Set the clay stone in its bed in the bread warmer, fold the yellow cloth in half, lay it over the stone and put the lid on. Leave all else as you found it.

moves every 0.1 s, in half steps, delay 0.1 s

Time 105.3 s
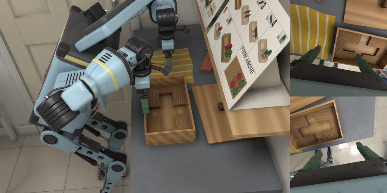C543 R484701464500600499501499400110e423661418 L506715539500600501501501400110e494674613

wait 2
R501500494502498499500
R501502484502494499500e491510491
R501504474503492498500e485516489
R503504466505488496500e480524482
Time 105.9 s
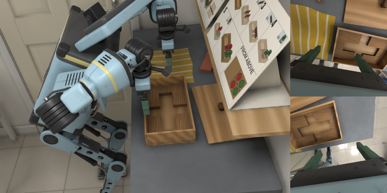C543 R485701462501600500503500400110e423662417 L506715539500600501501501400110e494674613

R502508459506484495500e479532478
R504512450505480494500e478538476
R503518446507476493500e477546475
R505524445508472494500e480554472
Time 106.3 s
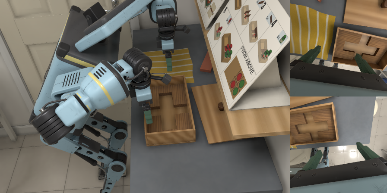C543 R485702454504600505514504401110e418669413 L506715539500600501501501400110e494674613

R506532447508468494500e486558473
R508538450507464493500e491564474
R510542456509460491500e495566476
R515548462507454493500e506568478
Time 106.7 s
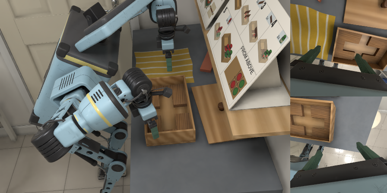C543 R486710440507599514540510409110e415682407 L506715539500600501501501400110e494674613

R519552472506450491500
R523554481504448492500e524566485
R527554490504448492500e532562489
R530552498501446492500e537554493
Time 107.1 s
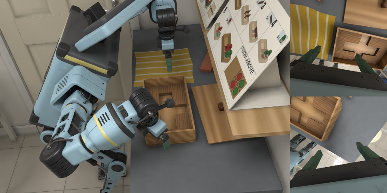C543 R490720435507598520567510427110e418697403 L506715539500600501501501400110e494674613

R532546507499444491500e542550497
R533542511499446491500e547544500
R533536515498450494500e547536503 Le498500501
R532530517497452492500
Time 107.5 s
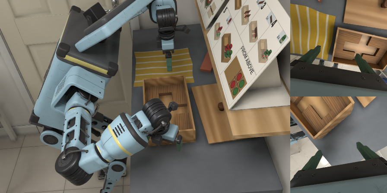C543 R496730435504597523591506459110e427708402 L506715539500600501501501400110e494675613

R531524519494452492500
R526522518495460496500e541514505
R521516515496470495500
R515510511496478495500
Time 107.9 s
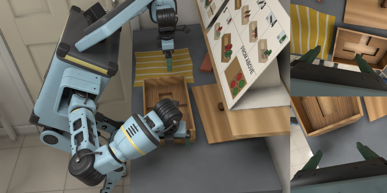C543 R502736439500598522600502491110e436712403 L506715539500600501501501400110e493674613

R510506507499484498500
R507502503499492498500
hold
hold
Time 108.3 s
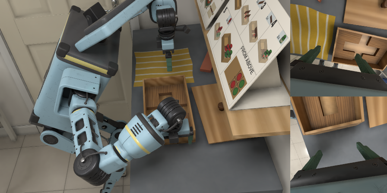C543 R505738441500598520600500503110e439714404 L506715539500600501501501400110e493674613

R498500501500500500470 L501502504500504500500
R498500501501500502460 L503504510500510497500
R500500500501500502460 L506508518501518494500
R500500500498500501464 L509512526501526492497
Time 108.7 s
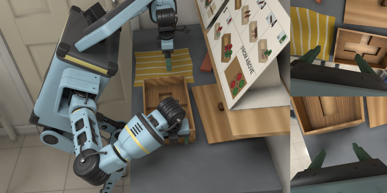C543 R505738441499598520600500503079e439714404 L506716540502600501496501400110e494675614

L511516532503532490500
R501500502500500500500 L513518535502534489500
R500500500 L513518535500536490500
L512518533500536490500
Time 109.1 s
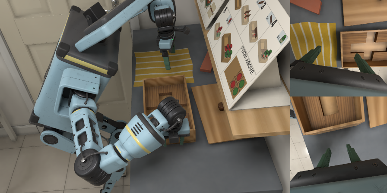C543 R505738441499598520600500503050e440714404 L509719547509600501472503404107e494677621

L512516533499536488500
L512516533497536490496
L512516533497536490500e491514553
L512518533497536490500e490516551
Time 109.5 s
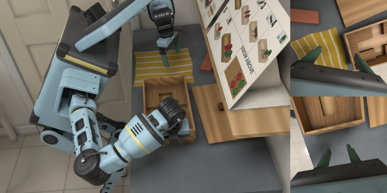C543 R505738441499598520600500503050e440714404 L511722553516599497451505413103e494682631

L510516535497536490500
L511516532496538491500
L511516532494538492500
L511518532494536492497
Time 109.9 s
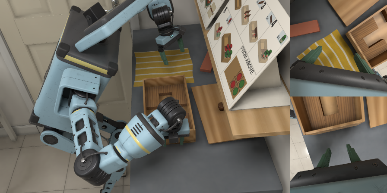C543 R505738441499598520600500503050e440714404 L514726561522597488427508432103e492686642

L509518533493536490500
L509518533493536490500
L509516533493536493500
L509516530493536493497
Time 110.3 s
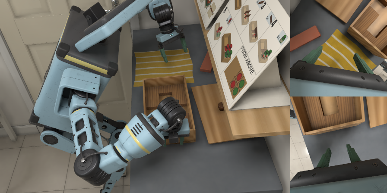C543 R505738441499598520600500503050e440714404 L516730568523595477412510454100e488694653

L509516530493538493500
L508518531491538494500e470528547
L506516533491536494500
L509516533491536494500
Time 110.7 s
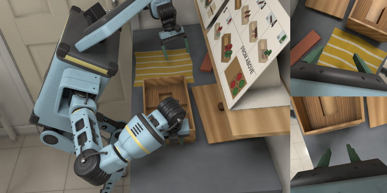C543 R505738441499598520600500503050e440714404 L518734575519592465403512479097e483701663

L511518532489536495500
L516518533489536495497
L531520532490532497500
L545522532493528497500
